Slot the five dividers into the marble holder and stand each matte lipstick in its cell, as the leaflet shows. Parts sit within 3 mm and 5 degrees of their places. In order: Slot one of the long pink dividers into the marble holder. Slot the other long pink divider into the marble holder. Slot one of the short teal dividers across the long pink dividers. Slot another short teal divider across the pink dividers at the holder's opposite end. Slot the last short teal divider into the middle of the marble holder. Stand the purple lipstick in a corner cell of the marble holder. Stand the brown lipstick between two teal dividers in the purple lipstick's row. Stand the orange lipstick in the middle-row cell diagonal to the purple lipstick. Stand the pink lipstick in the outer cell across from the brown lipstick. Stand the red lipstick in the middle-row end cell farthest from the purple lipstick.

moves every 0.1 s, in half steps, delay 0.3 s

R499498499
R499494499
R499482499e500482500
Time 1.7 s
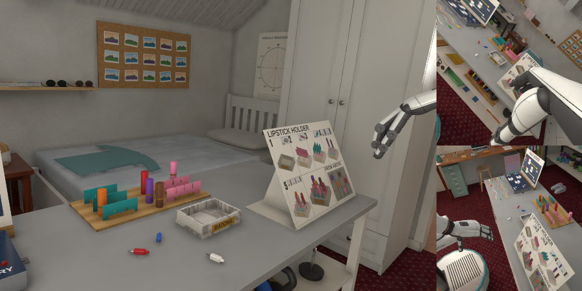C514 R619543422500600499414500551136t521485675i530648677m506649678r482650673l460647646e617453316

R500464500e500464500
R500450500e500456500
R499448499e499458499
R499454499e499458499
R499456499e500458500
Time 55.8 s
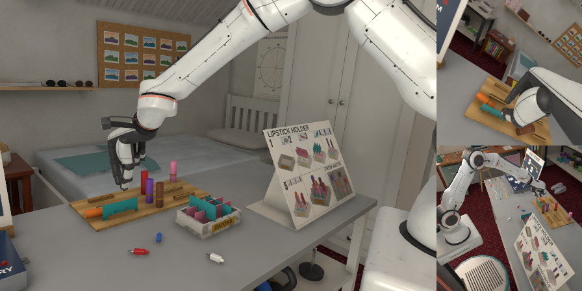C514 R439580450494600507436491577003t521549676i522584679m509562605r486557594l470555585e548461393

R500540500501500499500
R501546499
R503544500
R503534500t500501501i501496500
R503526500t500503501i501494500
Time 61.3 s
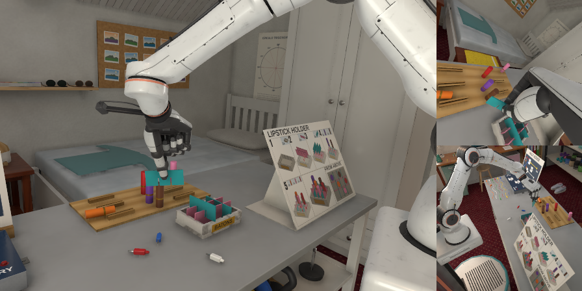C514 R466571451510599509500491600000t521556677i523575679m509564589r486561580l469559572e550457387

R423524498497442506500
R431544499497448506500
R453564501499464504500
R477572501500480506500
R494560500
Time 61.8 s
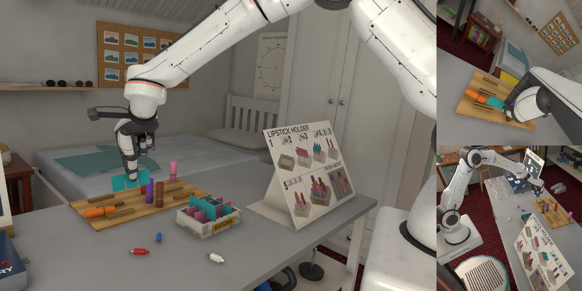C514 R444575450504599511448493585000t521556677i523575679m509564589r486561580l469559572e548459389

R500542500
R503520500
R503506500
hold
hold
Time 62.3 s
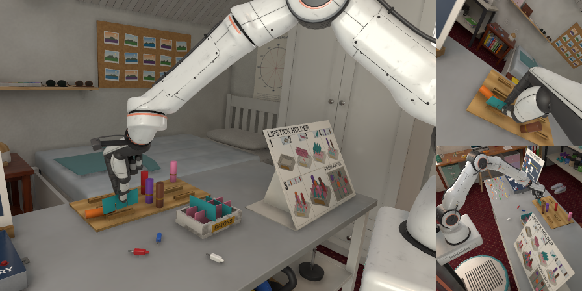C514 R439590450501599511437492577000t521556677i523575679m509564589r486561580l469559572e542467393

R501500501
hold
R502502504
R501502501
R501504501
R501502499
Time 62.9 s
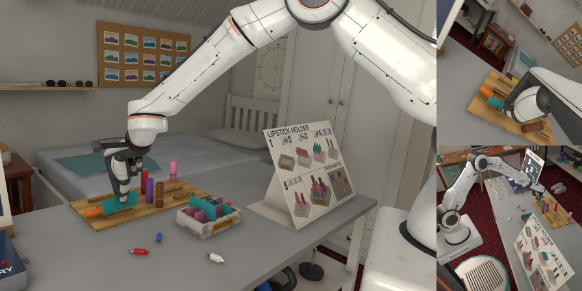C514 R439591450500599511437492577000t521556677i523575679m509564589r486561580l469559572e542468393

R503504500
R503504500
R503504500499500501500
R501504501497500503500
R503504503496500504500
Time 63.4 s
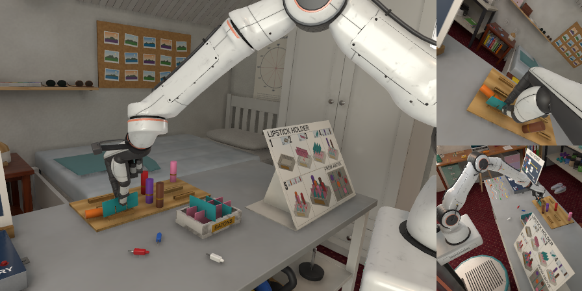C514 R439592450500599511437492577000t521556677i523575679m509564589r486561580l469559572e541468393

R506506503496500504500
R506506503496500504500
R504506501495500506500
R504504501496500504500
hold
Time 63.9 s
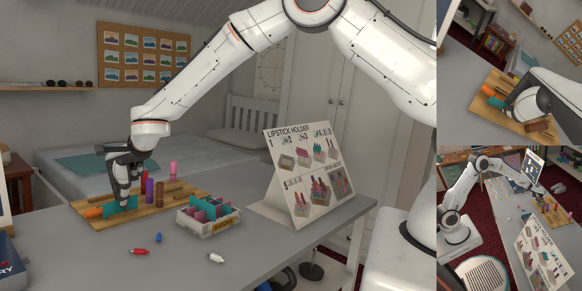C514 R439594450498600509437492578000t521556677i523575679m509564589r486561580l469559572e542469394

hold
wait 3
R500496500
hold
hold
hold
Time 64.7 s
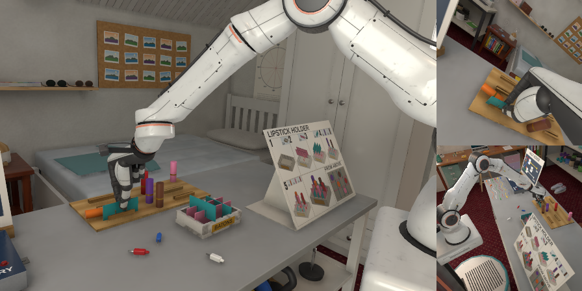C514 R439595451495600506438492578000t521556677i523575679m509564589r486561580l469559572e542469395

Rt501508497i501491497
Rt500499500i500499500
Ri500501500
Rt500499500i500502500
Rt500499500i500502500
Rt501498500i500502500
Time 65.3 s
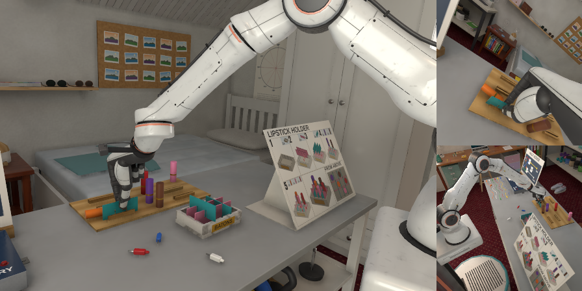C514 R439595451495600506438492578000t521555677i523575679m509564589r486561580l469559572e542469395

Rt500492499i498511500m500498506r500497504l501498504
Rt500493500i498509500m500499506r500496505l500498505
Rt500496500i499506500m500498511r500497509l501498509
Rt500501500i500500499m500500506r500499505l501498506
R503490500t500502500m500501506r500500504l500500504
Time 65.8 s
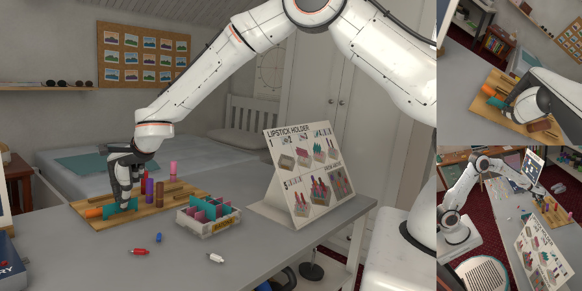C514 R439595451495600506438492578000t521553677i523578679m509564589r486561580l469559572e542469395

R503474500m500500503r500500503l500500502
R501452501m500500503l500500503
R503432500m500500503r500500503
R520430499500514500500m500500503r500500503
R545442495499534499500l501500501
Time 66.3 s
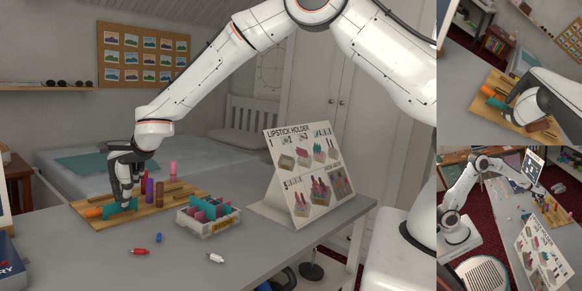C514 R439594451495600506438492578003t521549677i522584678m509563600r486557589l469556581e543468395

R568464491500550497500
R579480491501560496500m500500501
R584492490500566494500
R585494493500566494500
R586494492500566494500
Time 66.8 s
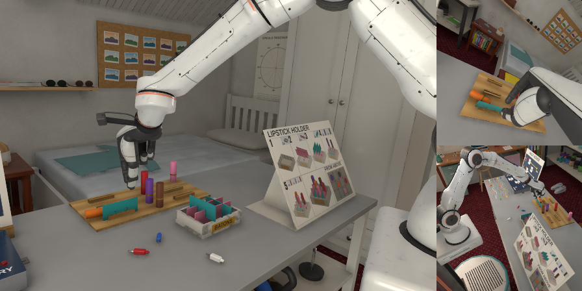C514 R447578450496600507456492589003t521549677i522584678m509562605r486557593l470556584e550458390

R583494492501564493500
R583494492501566493500
R583494492498566493500
R585492493498566493500
R586494495500564494500
